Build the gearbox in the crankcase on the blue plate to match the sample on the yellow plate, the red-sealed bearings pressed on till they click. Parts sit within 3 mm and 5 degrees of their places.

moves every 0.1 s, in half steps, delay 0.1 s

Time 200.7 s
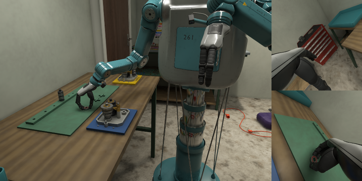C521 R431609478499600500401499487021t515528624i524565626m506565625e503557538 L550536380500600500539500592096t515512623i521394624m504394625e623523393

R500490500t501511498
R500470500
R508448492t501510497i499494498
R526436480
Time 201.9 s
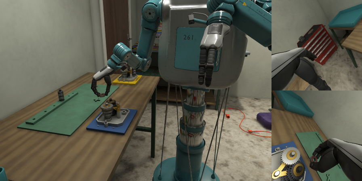C521 R460583462498600499401498487021t515529624i524565625m506565625e507561531 L550536380500600500539500592096t515512623i521394624m504394625e623523393

R546506484
R520504494
hold
hold
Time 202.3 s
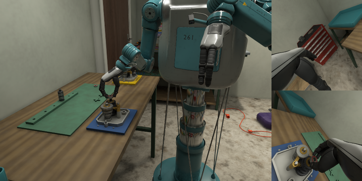C521 R468584459498600500401498487021t515529624i524565625m506565625e513563528 L550536380500600500539500592096t515512623i521394624m504394625e623523393

R502504500
R502506498
R502510498
R500512500
R500514500
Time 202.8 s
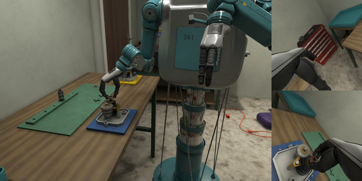C521 R469586459499600500401498487021t515529624i524565625m506565625e513563529 L550536380500600500539500592096t515512623i521394624m504394625e623523393

R500514500
R500510500
hold
hold
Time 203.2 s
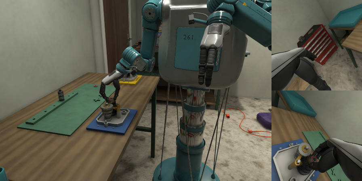C521 R469588459499600500401499487021t515529624i524565625m506565625e514563530 L550536380500600500539500592096t515512623i521394624m504394625e623523393

Rt500507498i500496499
R500500500500498500500t500502500i500499500m500499500
Rt500499500i500501500m500501500
Rt500499500i500502500m500502500
R500494500t500499500i500502500m500502500
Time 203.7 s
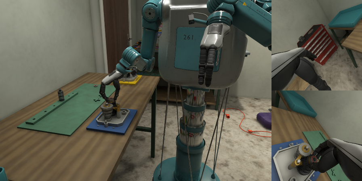C521 R469588459498600500401498486024t515527625i524566625m507566625e514562530 L550536380500600500539500592096t515512623i521394624m504394625e623523393

R500488500t500498500i500502500m500503500
R498486500t500497500i500502500
R498486500500502500500
hold
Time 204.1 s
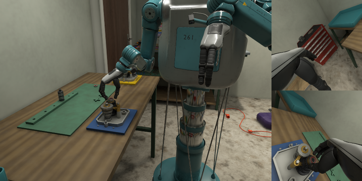C521 R468585459499600500401498487029t515524625i524568625m507569625e513563529 L550536380500600500539500592096t515512623i521394624m504394625e623523393

R500496500
Ri499501500
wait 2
Rt500507500i500494500m500494500
Rt500512500i500489500m500489500
